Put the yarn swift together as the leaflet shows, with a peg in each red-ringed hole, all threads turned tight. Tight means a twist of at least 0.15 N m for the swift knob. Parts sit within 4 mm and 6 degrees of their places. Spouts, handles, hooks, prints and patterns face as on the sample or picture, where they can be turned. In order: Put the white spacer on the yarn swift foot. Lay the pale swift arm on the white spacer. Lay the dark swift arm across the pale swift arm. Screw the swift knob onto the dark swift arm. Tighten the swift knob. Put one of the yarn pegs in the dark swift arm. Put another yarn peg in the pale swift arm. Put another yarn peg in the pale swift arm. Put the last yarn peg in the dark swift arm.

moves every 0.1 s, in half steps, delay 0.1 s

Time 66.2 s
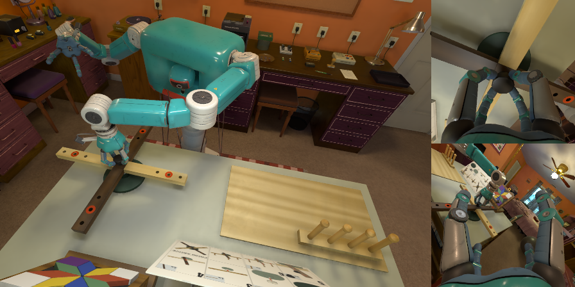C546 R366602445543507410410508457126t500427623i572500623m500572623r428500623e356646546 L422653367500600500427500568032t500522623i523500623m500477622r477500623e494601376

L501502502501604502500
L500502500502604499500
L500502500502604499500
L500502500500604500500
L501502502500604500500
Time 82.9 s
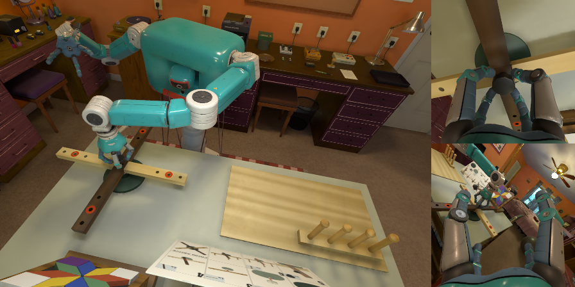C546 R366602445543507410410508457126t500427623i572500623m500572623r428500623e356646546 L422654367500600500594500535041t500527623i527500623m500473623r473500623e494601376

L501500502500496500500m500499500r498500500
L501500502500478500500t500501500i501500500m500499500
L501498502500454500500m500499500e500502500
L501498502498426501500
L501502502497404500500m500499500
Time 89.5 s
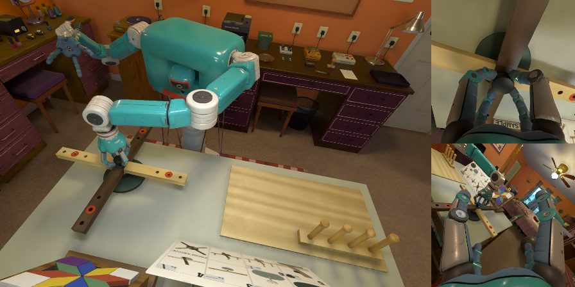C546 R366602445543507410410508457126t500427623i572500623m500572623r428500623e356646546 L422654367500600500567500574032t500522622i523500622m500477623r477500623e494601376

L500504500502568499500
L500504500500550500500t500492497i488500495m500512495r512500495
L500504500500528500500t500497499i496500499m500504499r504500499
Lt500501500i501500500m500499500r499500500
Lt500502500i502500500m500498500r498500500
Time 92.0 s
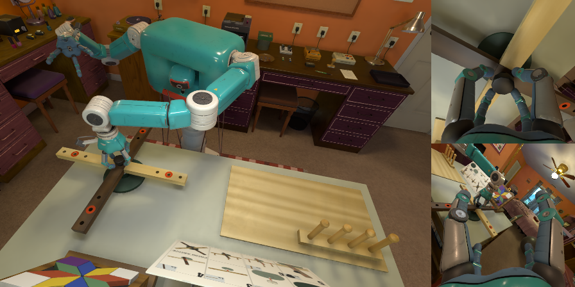C546 R366602445543507410410508457126t500427623i572500623m500572623r428500623e356646546 L422654367500600500406500535044t500529623i529500623m500471623r471500623e494602376

L501502502499394498500e497506502
L501502502498394501500
L500502500498392501500
L500502500500392500500
L500502503500394500500
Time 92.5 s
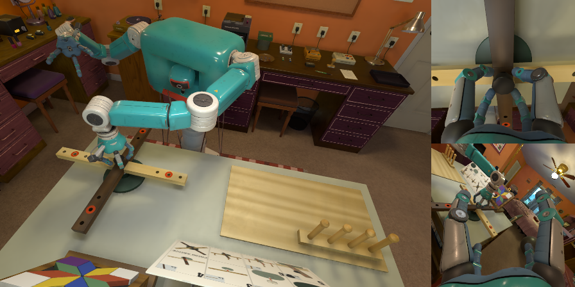C546 R366602445543507410410508457126t500427623i572500623m500572623r428500623e356646546 L422654367500600500420500440044t500529623i529500623m500471623r471500623e494603376

L501502502497394500500
L503500500497392500500
L501500502498394501500
L500502500500394500500
L500502500500394500500
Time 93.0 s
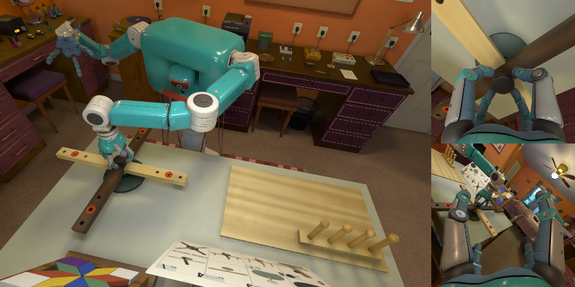C546 R366602445543507410410508457126t500427623i572500623m500572623r428500623e356646546 L422654367500600500517500401044t500529623i529500623m500471623r471500623e494603376

L500500503500394500500
L501500502497396500500
L501502502497396500500t500497500i496500500m500503500r504500500
L501502502500414500500t500496500m500504500r505500500
L501502502500440500500t500496500i496500500
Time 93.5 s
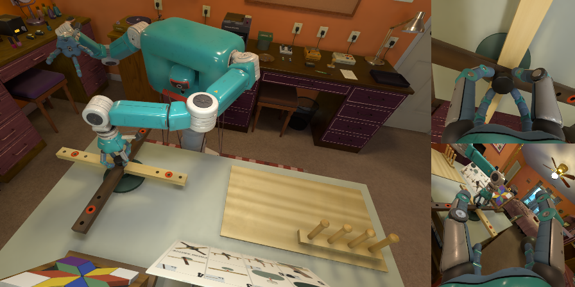C546 R366602445543507410410508457126t500427623i572500623m500572623r428500623e356646546 L422654367500600500586500449042t500527623i527500623m500472623r473500623e494604376

L501502502500468500500t500496500i496500500m500504500r505500500
Lt500496500i496500500m500504500r505500500
L500502500500498500500t500496500i495500500m500504500r501500500
Lt500498499i496500499m500504499r505500498
Lt500494497i490500496m500510496r511500495
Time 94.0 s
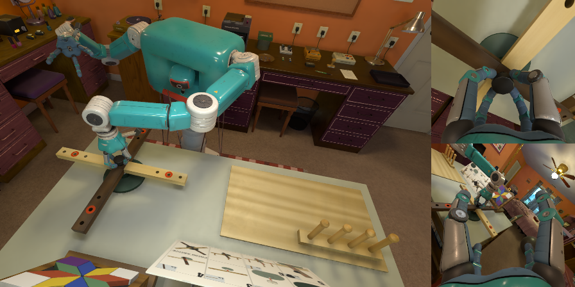C546 R366602445543507410410508457126t500427623i572500623m500572623r428500623e356646546 L422654367500600500595500469034t500524623i524500624m500475623r476500624e494604376

Lt500492496i487500494m500512495r514500494
L501502502500504500500t500493497i489500495r512500495
L501500502500518500500m500510496
L500502500500538500500
L501502502500560500500
L501502502501578502500
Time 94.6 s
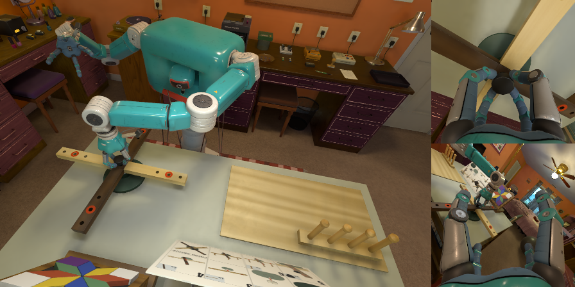C546 R366602445543507410410508457126t500427623i572500623m500572623r428500623e356646546 L422654367500600500589500455033t500523623i523500623m500476623r477500623e494604376

L501502502501586502500
L501504502500588500500
L501504502500588500500
L501504502502588499500
L501504502502588499500t500491497i487500495m500513495r514500495
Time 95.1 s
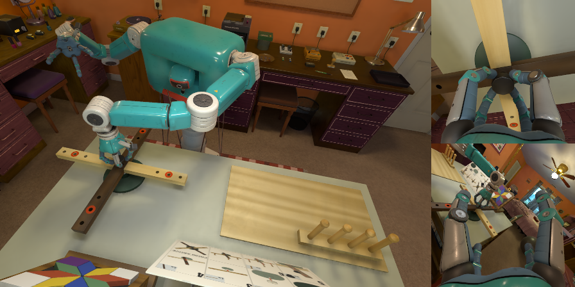C546 R366602445543507410410508457126t500427623i572500623m500572623r428500623e356646546 L422654367499600500524500403033t500523622i523500623m500477623r477500623e494603376

L501504502500588500500t500490496i485500494m500514494r515500494
L501504502500586500500i484500493m500515493r516500493
L501504502502586499500
L501504502502586499500m500515494
L501504502500588500500
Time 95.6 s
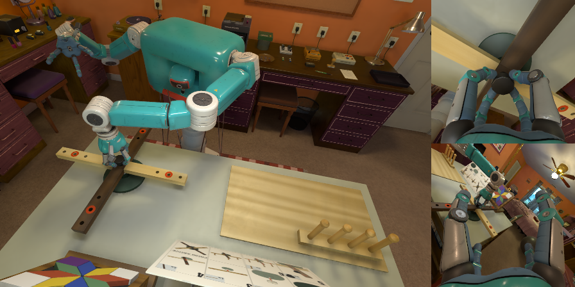C546 R366602445543507410410508457126t500427623i572500623m500572623r428500623e356646546 L422655367500600500445500416032t500523622i523500623m500477622r477500623e494602376

L501504502500588500500
L501504502502588499500
L501504502502588499500
L501504502502588499500
L501504502500588500500
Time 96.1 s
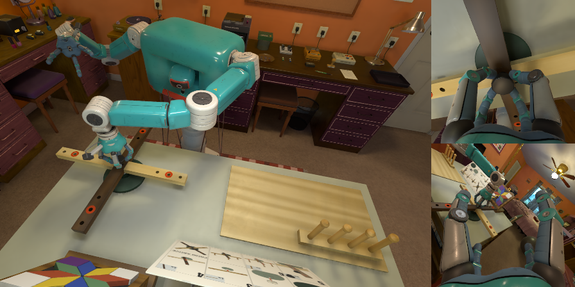C546 R366602445543507410410508457126t500427623i572500623m500572623r428500623e356646546 L422655367500600500403500475032t500523622i523500623m500477622r477500623e494602376

L501504502500586500500e504504499
L500504500502588499500
L500504500502588499500
L501504502500588500500
L500502500500500500500
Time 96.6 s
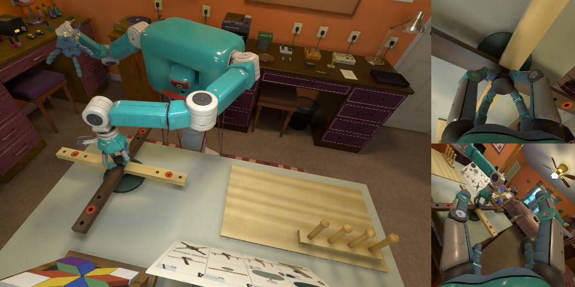C546 R366602445543507410410508457126t500427623i572500623m500572623r428500623e356646546 L422655367500600500420500560033t500523622i523500622m500476623r477500623e494602376

hold
hold
hold
hold
L500502500500502500500
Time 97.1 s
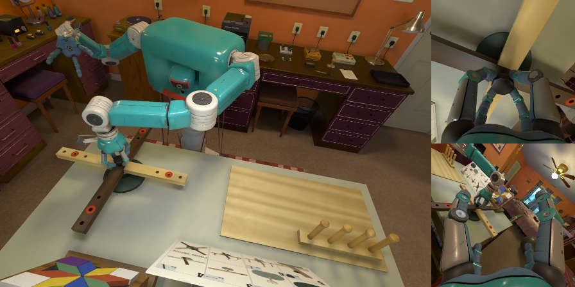C546 R366602445543507410410508457126t500427623i572500623m500572623r428500623e356646546 L422655367500600500416500554033t500523622i523500622m500476623r477500623e494602376

L500502500500510500500
L500502500500520500500
L500502500500526500500
L500502500500528500500
L500502500500530500500
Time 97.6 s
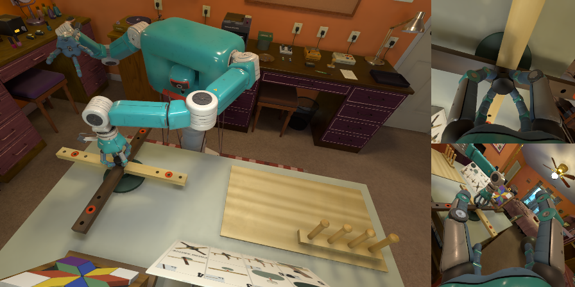C546 R366602445543507410410508457126t500427623i572500623m500572623r428500623e356646546 L422655367500600500425500566032t500523622i523500622m500477623r477500623e494602376

L500502500500496500500
hold
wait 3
Li485500494m500516493r516500494
Lt500497499i497500500m500509497r504500500
Lt500514505i521500505m500490504r484500506
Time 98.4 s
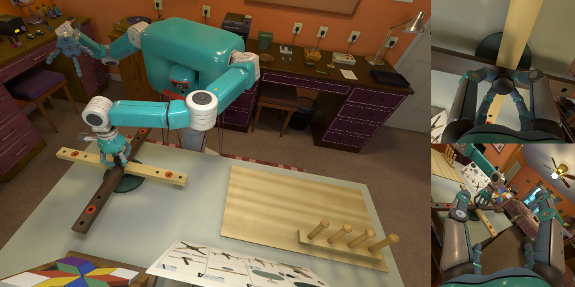C546 R366602445543507410410508457126t500427623i572500623m500572623r428500623e356646546 L422655367500600500425500566032t500523622i523500622m500477623r477500623e494602376

Lt500534505i555500498m500468504r454500501
Lt500544501i563500490m500459502r434500487
Lt500535497i552500483m500463498r443500481
Lt500519496m500475496
Lt500509497i513500491m500487496
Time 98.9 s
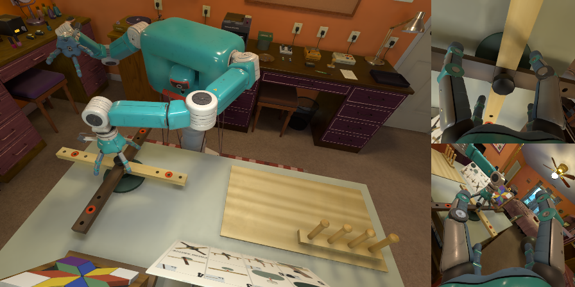C546 R366602445543507410410508457126t500427623i572500623m500572623r428500623e356646546 L422655367500600500425500566122t500569625i590500614m500433625r409500613e494602376

Lt500505498i507500494r494500495
L501500502t500498499m500501499
L501488502t500488500m500511500
L504472502500502500500i501500499m500512500
L522462503503506498500t500489499m500510499
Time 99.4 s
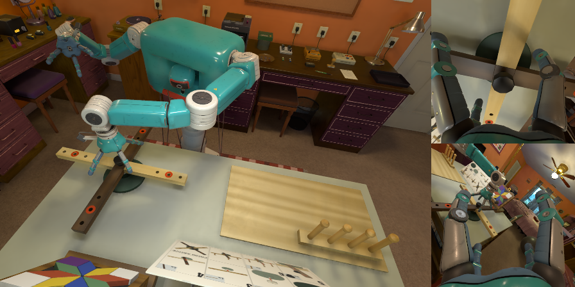C546 R366602445543507410410508457126t500427623i572500623m500572623r428500623e356646546 L422653367500600500425500567117t500565624i596500608m500435624r404500608e494602376

L548462504505512494500t500493499m500510499
L575472503508520491500t500494500m500511500
L595488505509528488500t500495500m500512500
L604498504510530487500t500495500m500512500
L607498501511530484500t500494500m500512500e579484478
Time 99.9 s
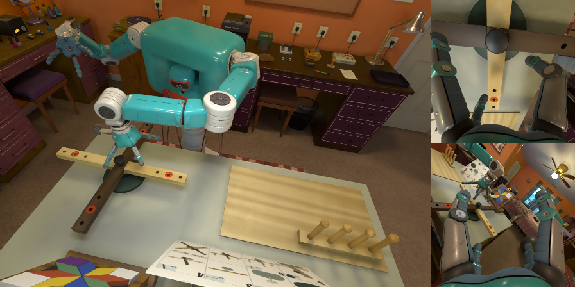C546 R366602445543507410410508457126t500427623i572500623m500572623r428500623e356646546 L440646368508600505439501579089t500554623i596500608m500451623r404500608e506598370

L607498498511528484500t500492500m500512500e575472483
L606498494509528486500t500492500m500512500e576466487
L605498490508528484500t500492500m500512500e574464494
L604498488505528484500t500491500m500512500e569472498
L603496487505528484500t500488500m500510500e568462503
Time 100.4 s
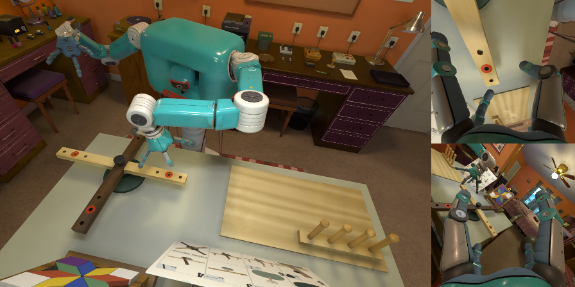C546 R366601445543507410410508457126t500427623i572500623m500572623r428500623e356646546 L472644365525596507465502594058t500541623i596500608m500470623r404500608e531590365

L605500485505528484500t500488500m500506500e568468506
L602496482505528484500t500488500m500504500e566468510
L603498479505528484500t500496500m500503499e564466514
L601498478503528485500t500496498i498500502m500509497r501500501e563472517
L600498476502528483500t500495500i500500501m500501500r501500500
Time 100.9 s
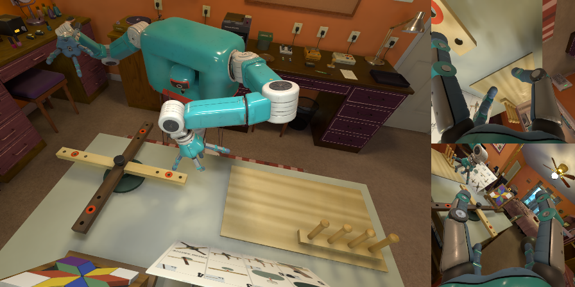C546 R366602445543507410410508457126t500427623i572500623m500572623r428500623e356646546 L498644360540592503489502599037t500528623i596500608m500477623r404500608e546583367

L602498472499528483500t500495499i499500501m500505499r501500501
L600498469499528483500t500500501i501500500m500496501r499500499
L599498465499528483500t500499501m500497501r499500499
L598498463499530483500
L598498460497530482500r499500499
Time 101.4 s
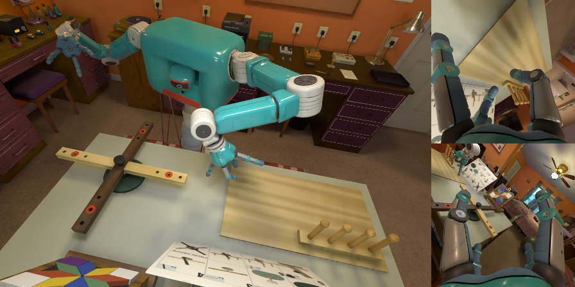C546 R366602445543507410410508457126t500427623i572500623m500572623r428500623e356646546 L528642350554584488519501598032t500524623i596500609m500478623r406500610e567581375

L594498458495530484500t500499500r498500498
L593498457495530484500r498500498
L593498457495530484500r497500497
L588500457495530484500
L583502457492532483500
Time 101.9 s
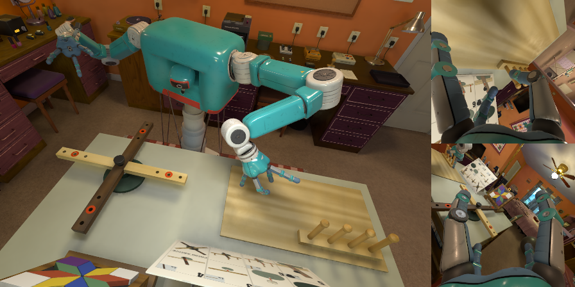C546 R366602445543507410410508457126t500427623i572500623m500572623r428500623e356646546 L554641337560574468546501589032t500523623i596500608m500477623r406500611e583580385

L577502456491532484500
L573502457492530486500
L570502456489532486500
L567506456489532486500
L562516455491524489500
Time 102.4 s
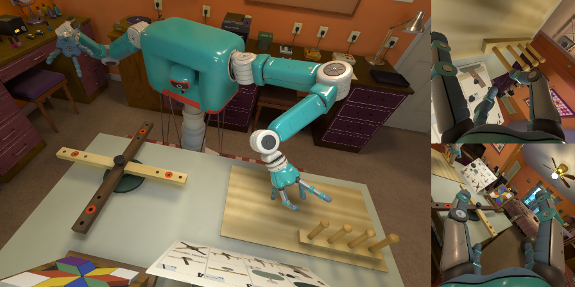C546 R366602445543507410410508457126t500427623i572500623m500572623r428500623e356646546 L574641324556561444571500571032t500523623i596500608m500477623r406500610e594580396

L553524454492516493500
L539526462495510496500
L523520477
L510512490
L502506496
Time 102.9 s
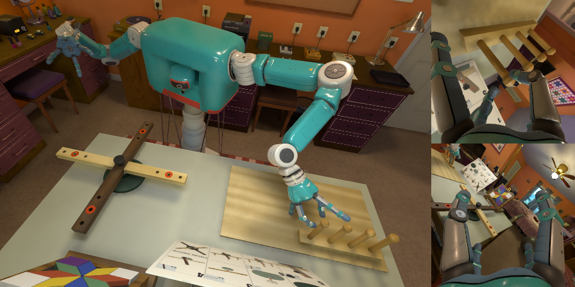C546 R366602445543507410410508457126t500427623i572500623m500572623r428500623e356646546 L582646315553557437576500565032t500523623i596500608m500477623r406500610e595581397

hold
hold
hold
L504508502501498502500
L510514503
L513516497
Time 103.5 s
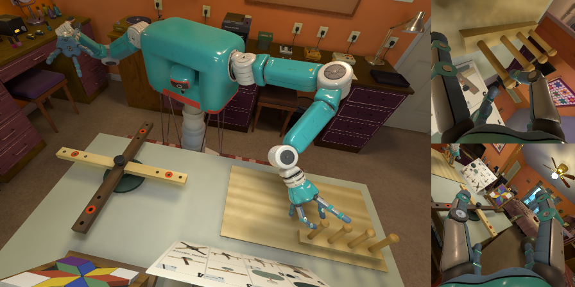C546 R366602445543507410410508457126t500427623i572500623m500572623r428500623e356646546 L583648315553558438576500565032t500523623i596500608m500477623r406500610e594582396

L514514492500498500500
L510514490
L508512491
hold
L502504499
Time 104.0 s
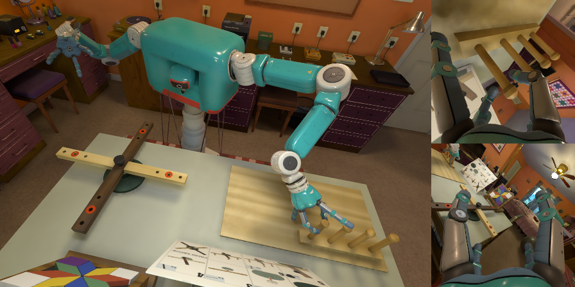C546 R366602445543507410410508457126t500427623i572500623m500572623r428500623e356646546 L586650313554558439575500566032t500523623i596500608m500477623r406500610e594583395

hold
hold
hold
L503502500
Lt500495500m500504500r498500498
L503502500t500494500m500505500
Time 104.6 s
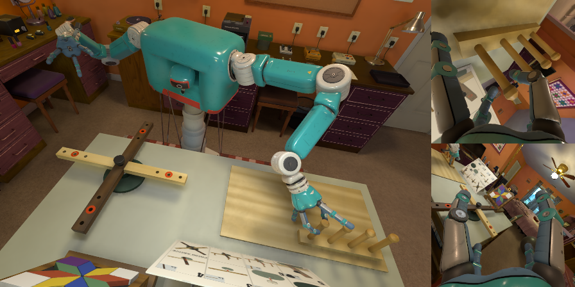C546 R366602445543507410410508457126t500427623i572500623m500572623r428500623e356646546 L586650312554558439575500566032t500523623i596500608m500477623r406500610e593583395

Lt500494500m500505500
Lt500494500m500506500
Lt500494500m500506500
Lt500494500m500506500
Lt500494500m500506500
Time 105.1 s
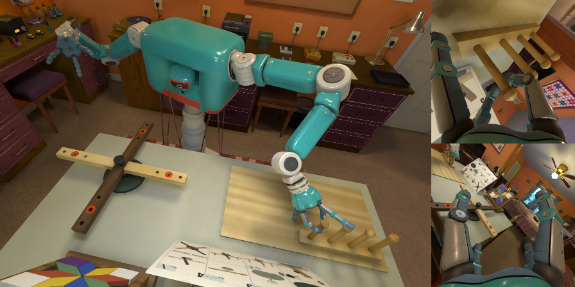C546 R366602445543507410410508457126t500427623i572500623m500572623r428500623e356646546 L586650312554558439575500566014t500513624i596500608m500485624r406500611e594583395

Lt500494497i499500501m500509496
Lt500486490i496500503m500522485r500500499
L500502500t500478483i495500504m500533474r502500502
Lt500476482i495500504m500533472r505500504
Lt500476483i495500504m500533474r505500504
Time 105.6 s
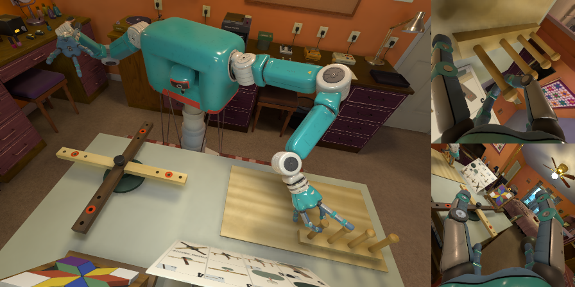C546 R366602445543507410410508457126t500427623i572500623m500572623r428500623e356646546 L586650312554558439575500566010t500511623i593500611m500487623r409500613e594583395

Li495500504
Li494500504r504500503
Li494500504
L501498502i494500504
L501486502i494500503
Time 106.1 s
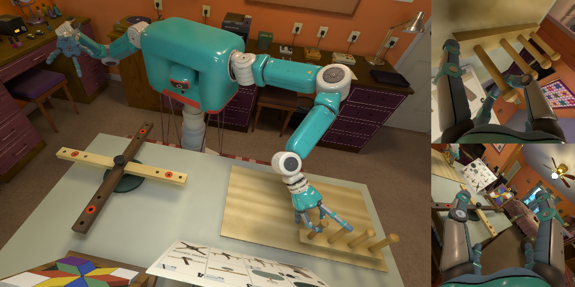C546 R366602445543507410410508457126t500427623i572500623m500572623r428500623e356646546 L586650312554558439575500566010t500511622i584500617m500488622r415500617e594583395

L501472502i494500503
L499456506500496500500i494500503
L500448510500488500500
L497462520500478500500i496500502
L496478528500468500500
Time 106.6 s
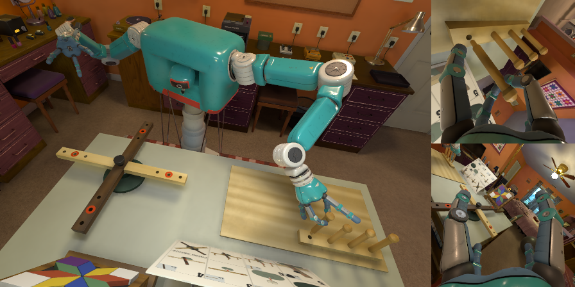C546 R366602445543507410410508457126t500427623i572500623m500572623r428500623e356646546 L586640314558558442571500571010t500511622i577500621m500488622r415500617e595581397

L496490531500464500500
L496494531500464500500
L497496532499464498500
L496498531499464498500e481498479
L493498530500462500500e477496477
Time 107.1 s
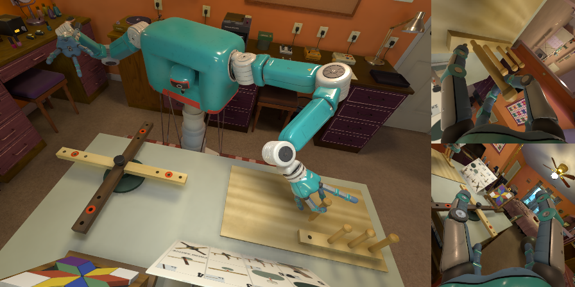C546 R366602445543507410410508457126t500427623i572500623m500572623r428500623e356646546 L586637323573558464544500590010t500511622i575500622m500488622r415500617e592581393

L488496530500464500500
L483496531502464499500
L480496530502464499500
L473498531500464500500
L469498532500464500500
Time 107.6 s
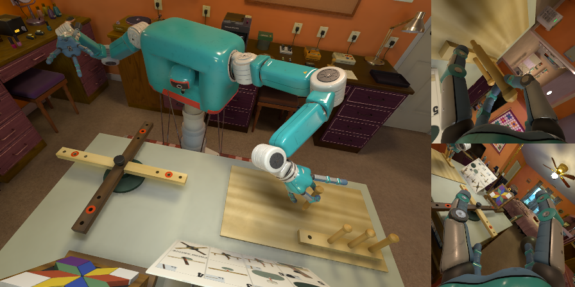C546 R366602445543507410410508457126t500427623i572500623m500572623r428500623e356646546 L581636333581558494507499600010t500511622i575500622m500488622r415500617e584582385

L466498531500464500500e469494476
L463498531500464500500e459474476
L459496529499464498500e453462478
L458494530499464498500e454468480
L456496531500464500500e457472483
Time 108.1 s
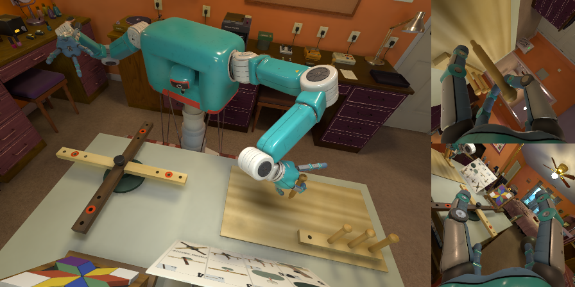C546 R366602445543507410410508457126t500427623i572500623m500572623r428500623e356646546 L571635341580557519477500597010t500511622i575500622m500488622r415500617e575578380

L453496531500464500500e455474484
L449496529500464500500e456476486
L448496530500464500500e460480488
L446496531500462500500e464484490
L445498530500464500500e468488492
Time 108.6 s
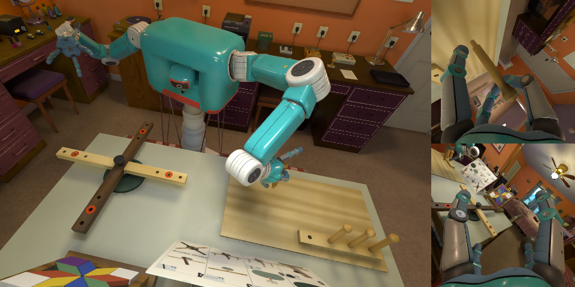C546 R366602445543507410410508457126t500427623i572500623m500572623r428500623e356646546 L557633350569557545445500584010t500511622i575500622m500488622r415500617e563572376

L442498527500464500500e470490493
L443496524500464500500e472492493
L440496521500464500500e475496494
L439496519500464500500e478498494
L438498517500464500500e481500495
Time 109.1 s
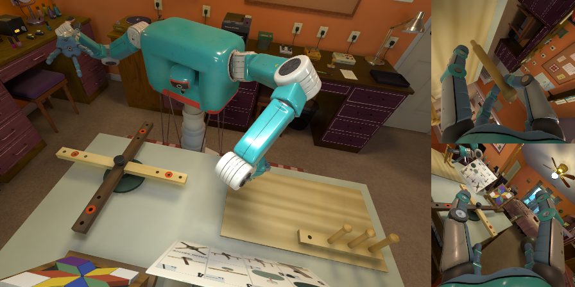C546 R366602445543507410410508457126t500427623i572500623m500572623r428500623e356646546 L539632358547557567418500557010t500511622i575500622m500488622r415500617e553570373

L437496516498464501500e482496496
L436496511498464501500
L434496510500464500500
L432498507500464500500
L432498504500464500500
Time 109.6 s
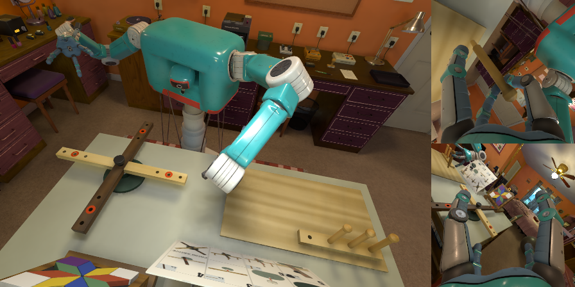C546 R366602445543507410410508457126t500427623i572500623m500572623r428500623e356646546 L522631361524557578405500530010t500511622i575500622m500488622r415500617e549571372

L431498502500464500500
L429498499500464500500
L425496497498462501500e492506496
L426496496498464501500
L427496493500464500500
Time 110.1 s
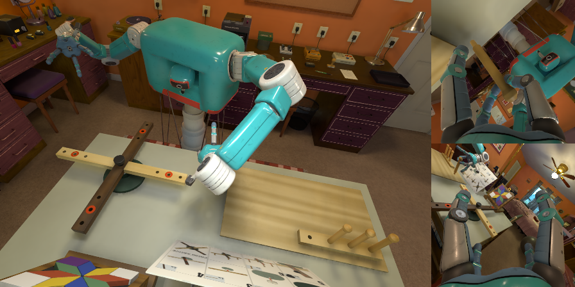C546 R366602445543507410410508457126t500427623i572500623m500572623r428500623e356646546 L501629361496557582400500495010t500511622i575500622m500488622r415500617e545573370

L424498490500464500500
L422498487500464500500
L422496487500464500500
L422496484498462501500
L425498484498464501500
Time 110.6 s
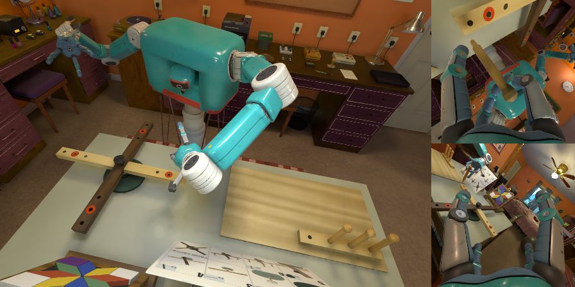C546 R366602445543507410410508457126t500427623i572500623m500572623r428500623e356646546 L479628357469557576407500462010t500511622i575500622m500488622r415500617e540574369

L428496482500464500500e478490501
L427496480500464500500
L427496480500464500500
L430496478500464500500
L433496475498462501500
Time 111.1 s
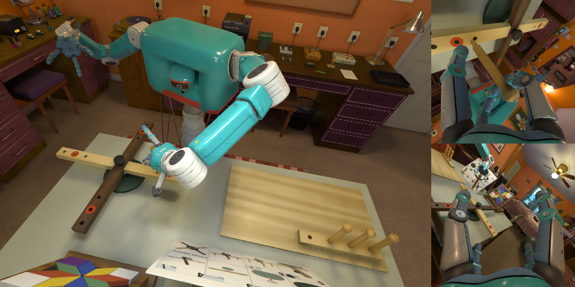C546 R366602445543507410410508457126t500427623i572500623m500572623r428500623e356646546 L458626352445557562425501433010t500511622i575500622m500488622r415500617e534573369

L435496474498462501500
L437496473500464500500
L440494471499464498500
L440494468499464498500
L444496467498464501500e472486506
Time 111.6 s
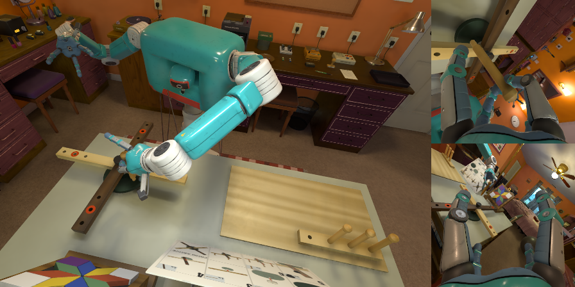C546 R366602445543507410410508457126t500427623i572500623m500572623r428500623e356646546 L440625343428557539453501412010t500511622i575500622m500488622r415500617e529572369

L449496463498464501500
L450496461500464500500
L451496459500462500500
L453496458500462500500
L453498458500464500500
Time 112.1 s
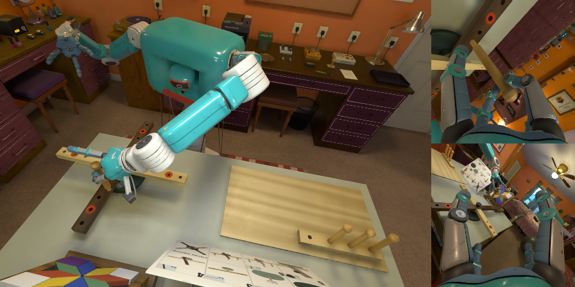C546 R366602445543507410410508457126t500427623i572500623m500572623r428500623e356646546 L424623330418557509489501401010t500511622i575500622m500488622r415500617e519571371

L454504460499466498500
L459518466497470500500
L471530475498476501500
L485536487500486500500
L495532496
